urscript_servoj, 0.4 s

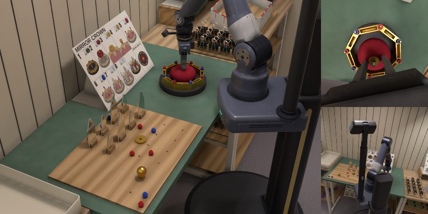R joints 50 36 108 0 36 -50, 291 -277 110, -1 0 -100, 0 -100 0, 44. Torso joints 578. Base. Camera 455 1448 1119, -3 -81 -59, -100 4 -1
servoj([0.8756, 0.6327, 1.8886, -0.0026, 0.6269, -0.8719])
rq_move(153)
set_torso([0.578])
set_base([0.000, 0.000, 0.0000])

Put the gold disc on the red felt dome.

servoj([0.7801, 0.5002, 1.9190, -0.0017, 0.7295, -0.7772])
set_base([0.000, 0.000, 0.0001])
